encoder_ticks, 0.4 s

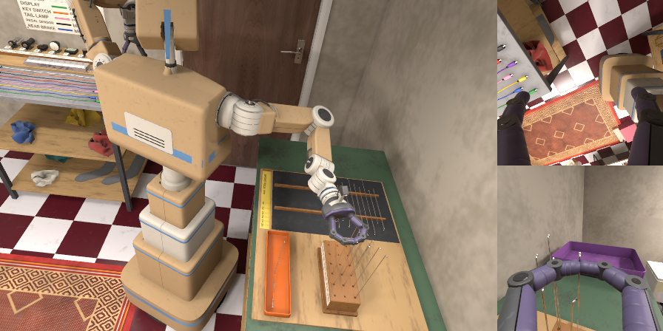R joints 76 33 120 126 -19 -19 25, -177 -719 297, -76 -65 0, -65 76 -2, 0, tips 0 -6 130, 0 5 131. L joints -24 133 19 101 -69 35 -146, 348 468 244, 0 0 -100, -1 -100 0, 126, tips 0 75 146, 0 -74 147. Torso joints 542. Base. Camera -798 -649 1030, 68 28 -68, 46 -88 9
2918,2425,3411,3477,1835,1835,2328,0,0,-6,130,0,5,131,1775,3562,2263,3198,1267,2447,390,126,0,75,146,0,-74,147,542,0,0,2048

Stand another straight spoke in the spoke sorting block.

2906,2424,3428,3470,1829,1843,2341,0,0,-4,128,0,0,128,1775,3562,2263,3198,1267,2446,390,126,0,75,146,0,-74,147,542,0,0,2048
